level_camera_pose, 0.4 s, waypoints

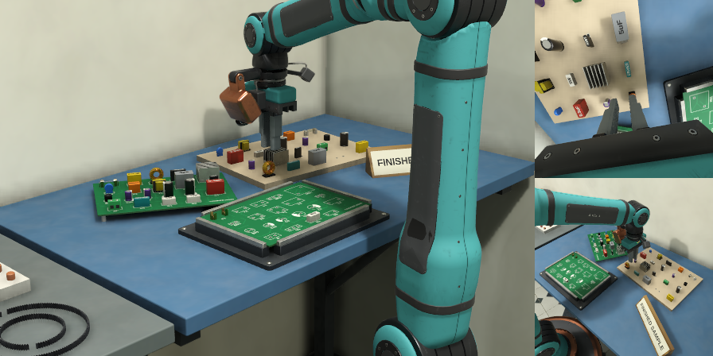R 0 525 1743, 0 100 -1, 64 -1 -77, 19. Base. Camera 601, 0 33 95, 100 1 0
R500631686500600499564499423019 B500500500

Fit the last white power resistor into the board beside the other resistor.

R494635713500600500561500421019
